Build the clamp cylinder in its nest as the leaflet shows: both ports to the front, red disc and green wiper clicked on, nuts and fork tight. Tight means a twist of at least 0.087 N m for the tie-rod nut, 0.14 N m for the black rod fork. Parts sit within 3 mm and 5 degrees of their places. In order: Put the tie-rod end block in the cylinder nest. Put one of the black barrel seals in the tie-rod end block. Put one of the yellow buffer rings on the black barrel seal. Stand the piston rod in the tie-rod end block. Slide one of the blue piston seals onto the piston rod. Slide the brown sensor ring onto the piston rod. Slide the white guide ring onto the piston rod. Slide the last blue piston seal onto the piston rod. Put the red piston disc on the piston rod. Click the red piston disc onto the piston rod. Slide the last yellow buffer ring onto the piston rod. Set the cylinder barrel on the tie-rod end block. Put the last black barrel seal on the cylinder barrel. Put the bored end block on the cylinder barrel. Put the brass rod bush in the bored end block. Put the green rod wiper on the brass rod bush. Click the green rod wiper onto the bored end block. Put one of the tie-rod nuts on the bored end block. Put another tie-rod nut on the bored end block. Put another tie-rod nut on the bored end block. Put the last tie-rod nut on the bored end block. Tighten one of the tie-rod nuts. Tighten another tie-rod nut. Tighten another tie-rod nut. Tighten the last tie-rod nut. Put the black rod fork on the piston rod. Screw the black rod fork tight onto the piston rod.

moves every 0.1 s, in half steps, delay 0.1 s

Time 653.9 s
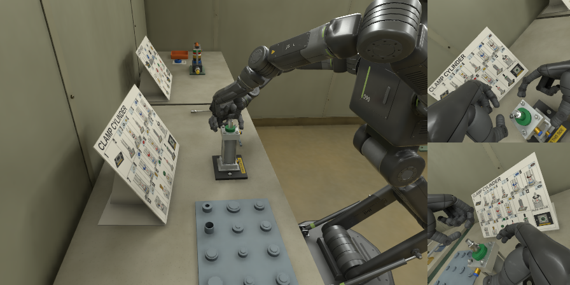C532 R511615463509534406400500491076t515502625i524592625m506593625r490540566l478539560e581583570 L507599448501600500598499480006t517468607i518438608m506456574r490460566l479461559e579519388

hold
R503498499
hold
hold
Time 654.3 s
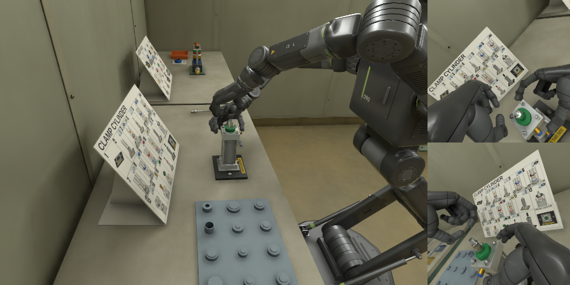C532 R512615462509534406400500491076t515502625i524592625m506593625r490540566l478539560e579580568 L507599448501600500598499480005t517468606i518438608m506457574r490460566l479461559e579519388

hold
L502498496
R502496494 L502498494
hold
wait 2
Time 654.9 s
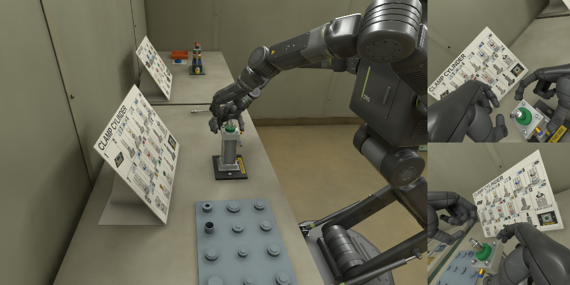C532 R512615461509534406400500491076t515502625i524592625m506593625r490540566l478539560e578580568 L507600448501600500598499480005t517468606i518438608m506457574r490460566l479461559e579519388

R502496494 L503506497
R501494492500502500500t500501500i500497500m500497500 L503514499e492516494
R501494492t500503500i500495500m500495500 L503520499e487524490
Rm500495500 L501518498e487524490
